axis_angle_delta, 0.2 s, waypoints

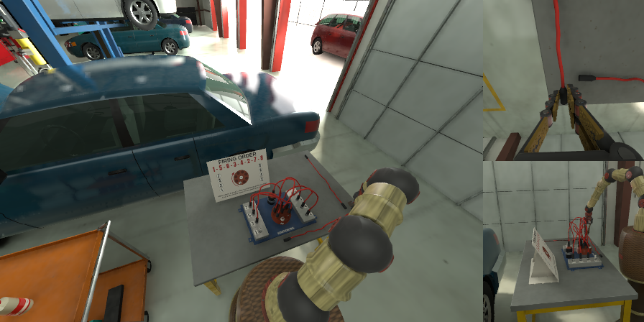R 287 -689 68, 1 -30 -96, 100 0 1, 17. Base. Camera 52 156 1010, 66 -22 -71, -32 -95 0

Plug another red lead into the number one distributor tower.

position: 0.0 0.1 0.3; rotation: 0.98 -0.20 0.00 0.5; gripper: 0.0
base: 0.0 0.0 0.0
